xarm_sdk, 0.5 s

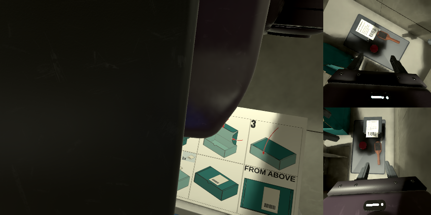R 642 -257 245, 8 50 -86, 99 -17 -1, 45. L 530 -98 251, 37 5 -93, 13 -99 0, 80. Base. Camera -262 -58 454, 95 2 -32, 5 -100 7
right.set_servo_cartesian([642.3, -257.1, 245.1, -179.6, -30.2, 80.3])
right.set_gripper_position(350)
left.set_servo_cartesian([530.0, -98.2, 251.0, -179.8, -21.6, 7.7])
left.set_gripper_position(618)
base.move(0.0, 0.0, 0.0)

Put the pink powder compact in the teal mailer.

right.set_servo_cartesian([653.4, -213.6, 144.1, -180.0, -29.9, 79.9])
left.set_servo_cartesian([554.3, -72.0, 149.2, -180.1, -20.0, 3.0])
base.move(0.0, 0.2, 0.0)
